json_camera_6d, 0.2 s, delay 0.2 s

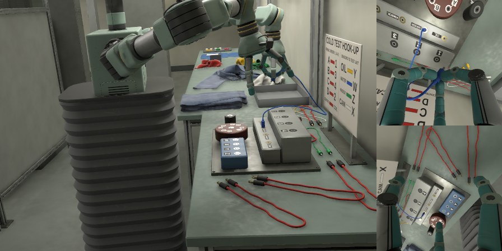R 228 -133 1199, 33 91 26, -94 29 20, 142, tips 0 -82 147, 71 41 147, -71 41 147. L 343 -192 1580, 10 94 32, -74 -14 65, 11, tips 0 12 132, 13 -6 131, -13 -6 131. Base. Camera 561, -8 -95 -29
{"right": {"position": [0.228, -0.133, 1.199], "rotation": [-0.105, 0.305, -0.946, -0.938, 0.286, 0.196], "gripper": 0.142, "thumb": [0.000, -0.082, 0.147], "index": [0.071, 0.041, 0.147], "middle": [-0.071, 0.041, 0.147]}, "left": {"position": [0.343, -0.192, 1.580], "rotation": [-0.661, 0.305, -0.686, -0.743, -0.138, 0.654], "gripper": 0.011, "thumb": [0.000, 0.012, 0.132], "index": [0.013, -0.006, 0.131], "middle": [-0.013, -0.006, 0.131]}, "base": [0.000, 0.000, 0.000]}

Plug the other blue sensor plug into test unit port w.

{"right": {"position": [0.228, -0.133, 1.199], "rotation": [-0.105, 0.305, -0.947, -0.938, 0.285, 0.196], "gripper": 0.142, "thumb": [0.000, -0.082, 0.147], "index": [0.071, 0.041, 0.147], "middle": [-0.071, 0.041, 0.147]}, "left": {"position": [0.337, -0.175, 1.539], "rotation": [-0.598, 0.297, -0.744, -0.770, 0.044, 0.636], "gripper": 0.000, "thumb": [0.000, 0.012, 0.132], "index": [-0.002, -0.003, 0.119], "middle": [0.001, -0.004, 0.121]}, "base": [0.000, 0.000, 0.000]}
